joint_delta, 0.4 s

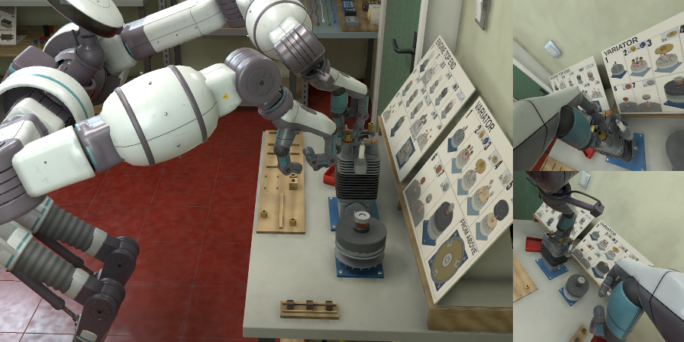R joints -5 106 61 101 102 -68 7, 719 -443 287, 0 0 -100, 94 35 0, 9, tips 24 37 133, 26 79 135, 9 54 93. L joints 149 1 -97 76 75 -101 105, 815 -174 247, 4 3 -100, -82 -57 -5, 0, tips 10 -49 153, 36 -70 155, 9 -56 87. Torso joints 276. Base. Camera 686 -1513 896, -5 87 -49, 100 5 -1

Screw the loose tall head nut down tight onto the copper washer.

R500500500500500500500501t500500500i500500500m500500500 L500500500501500500500506t509509500i491492500m500500500 B500500500
